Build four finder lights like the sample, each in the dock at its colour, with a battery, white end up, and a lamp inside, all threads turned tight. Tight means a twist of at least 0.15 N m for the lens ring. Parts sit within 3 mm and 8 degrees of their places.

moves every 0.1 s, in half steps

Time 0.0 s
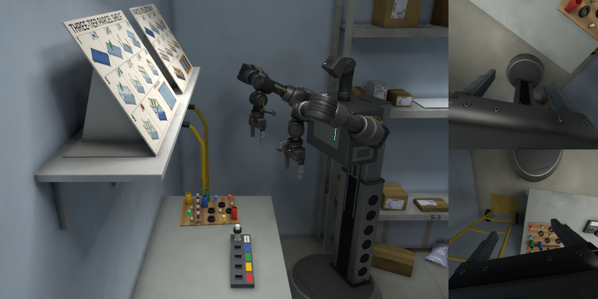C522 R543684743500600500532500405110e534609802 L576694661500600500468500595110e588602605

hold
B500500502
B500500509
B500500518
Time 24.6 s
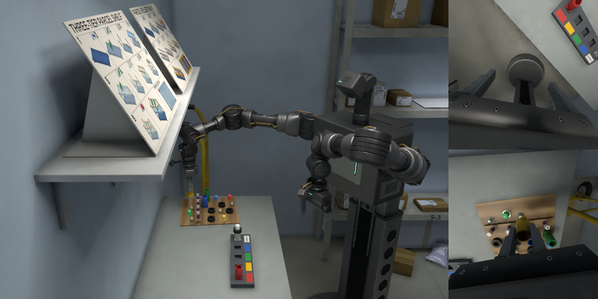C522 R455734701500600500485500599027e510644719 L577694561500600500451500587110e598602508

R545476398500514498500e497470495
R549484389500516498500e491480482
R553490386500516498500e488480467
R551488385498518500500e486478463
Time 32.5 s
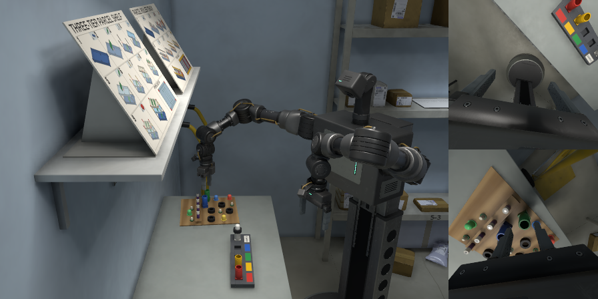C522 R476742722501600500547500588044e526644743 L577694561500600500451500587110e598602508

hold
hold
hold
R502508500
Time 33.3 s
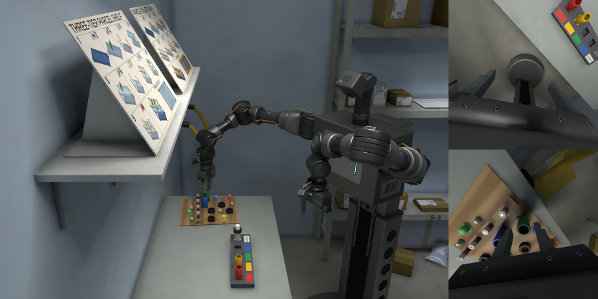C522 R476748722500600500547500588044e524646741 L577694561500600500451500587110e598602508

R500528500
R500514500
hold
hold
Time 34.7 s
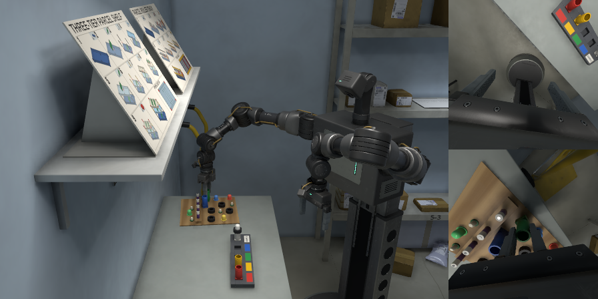C522 R476751722500600500547500588027e524648740 L577694561500600500451500587110e598602508

R500452500
R500426500
R501414494
R504420487
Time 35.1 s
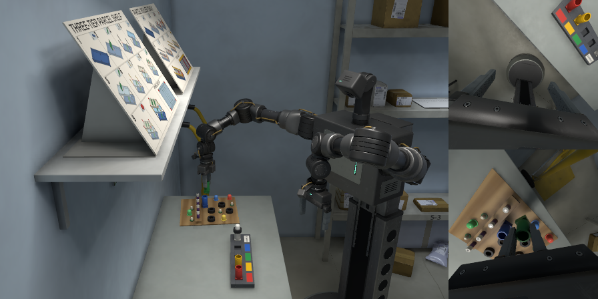C522 R476737722500600500547500588027e527644744 L577694561500600500451500587110e598602508

R510436465500498500500
R518454434500496500500
R525470407
R530482392500496498500e472482466
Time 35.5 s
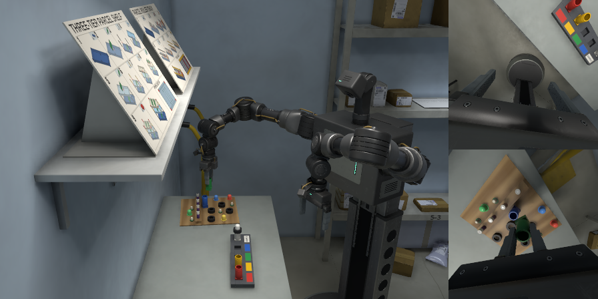C522 R480729708500600500545500589027e526641743 L577694561500600500451500587110e598602508

R531490386500496498500
R532492382498494500500
R532494382498494500500
R533494384
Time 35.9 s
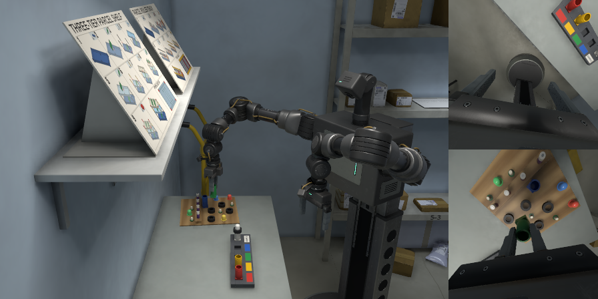C522 R486727685500600500542500591027e519638734 L577694561500600500451500587110e598602508

R533494384500496498500e455484425
R531494384500496500500
R532494382500494500500
R531494384
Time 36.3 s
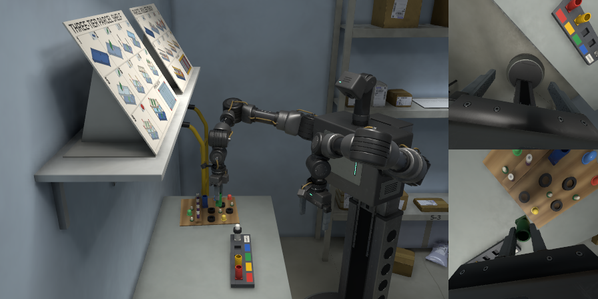C522 R493726662500600500539500592027e510636718 L577694561500600500451500587110e598602508

R531494384498496500500e466476398
R531494386498496500500e471472391
R531492384500494500500e476478388
R533494384500494500500e482494387
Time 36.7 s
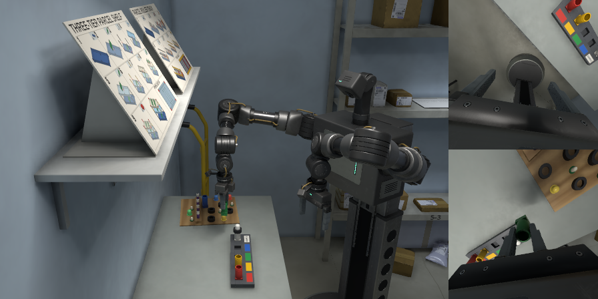C522 R499725639500600500536500593027e504632697 L577695561500600500451500587110e598602508

R532494382e488496390
R531494384498496500500e494498391
R531496384498496500500e502496389
R531496384500494500500
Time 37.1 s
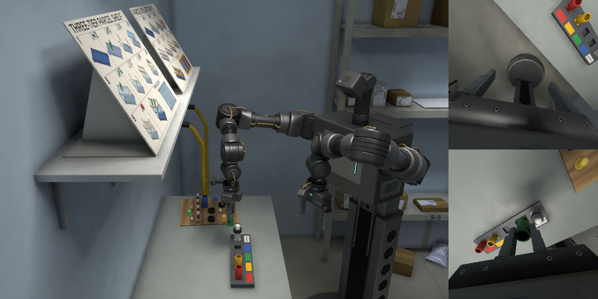C522 R505724616500600500534500594027e503631675 L577695561500600500451500587110e598602508

R531500388
R530502394500496500500
R524510415
R516516444498498500500
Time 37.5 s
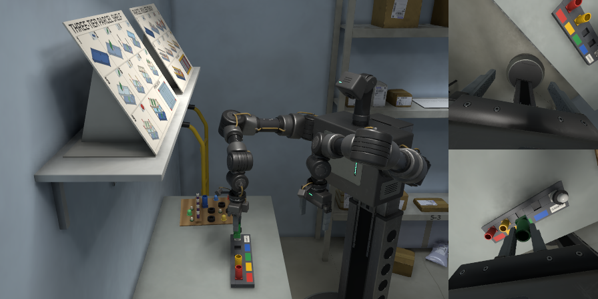C522 R510725599500600501531499595027e506632654 L577694561500600500451500587110e598602508

R507516473
hold
R500502498
hold
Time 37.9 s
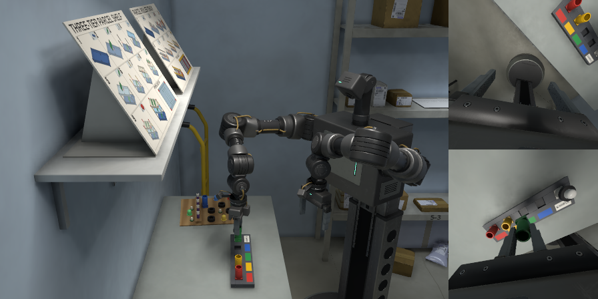C522 R511727595500600500531500595027e507634651 L577694561500600500451500587110e598602508

hold
R502514500
R504532503
R502558502
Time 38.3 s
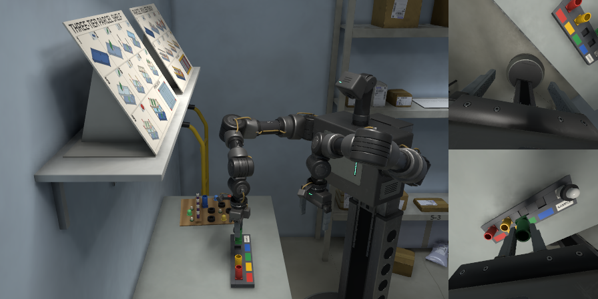C522 R511730595500600500531500595027e507636651 L577694561500600500451500587110e598602508

R500574502
R500578500
R500570500e502544488
R500554500
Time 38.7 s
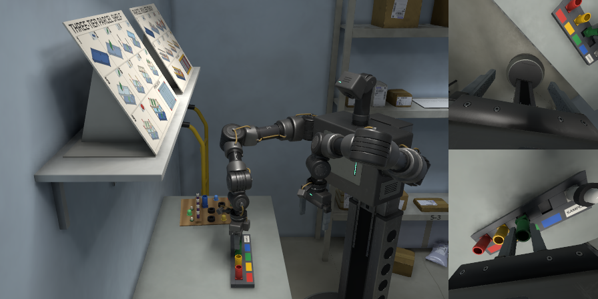C522 R511746595501600500531500595027e507646649 L577694561500600500451500587110e598602508

R500538500
R502528500
R502524500
R500514500
